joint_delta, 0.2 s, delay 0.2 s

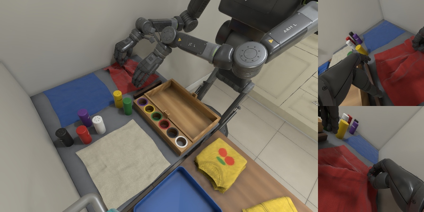R joints -5 20 11 101 28 -46 -9, 455 -372 39, 27 -1 -96, 96 0 27, 0, tips 18 53 119, 22 60 126, 4 54 124, -13 53 122, -28 54 109. L joints 57 -9 -89 70 20 -73 90, 453 -184 74, 0 -14 -99, -100 0 0, 96, tips 15 13 123, 21 -106 124, 4 -106 125, -12 -107 122, -28 -104 102. Torso joints 397. Base. Camera 817 289 608, -45 -43 -78, -76 64 8

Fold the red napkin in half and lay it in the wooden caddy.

Rt502517490i498481492m501494497r500500500l500500500 Lt500500500i500500500m501500500r499499500l500500500 B500500500
